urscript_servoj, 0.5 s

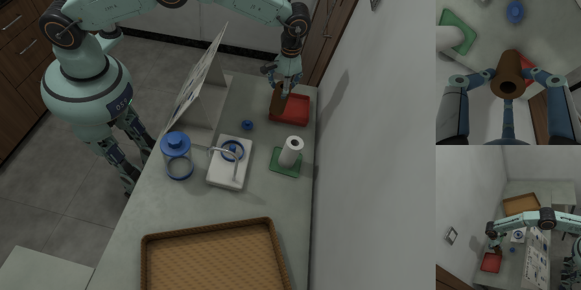R joints -18 57 49 -2 65 -88, 663 219 181, 9 2 -100, -30 95 -1, 51, tips 0 -33 146, 29 17 146, -29 16 146. Torso joints 316. Base. Camera 712 -509 828, -21 52 -83, 91 41 3
servoj([-0.3218, 0.9896, 0.8490, -0.0381, 1.1399, -1.5431])
rq_move(164)
set_thumb([0.000, -0.033, 0.146])
set_index([0.029, 0.017, 0.146])
set_middle([-0.029, 0.016, 0.146])
set_torso([0.316])
set_base([0.000, 0.000, 0.0000])

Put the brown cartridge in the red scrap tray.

servoj([-0.3679, 1.1569, 0.5848, -0.0375, 1.2241, -1.5663])
rq_move(191)
set_thumb([0.000, -0.018, 0.141])
set_index([0.011, 0.006, 0.139])
set_middle([-0.010, 0.005, 0.138])
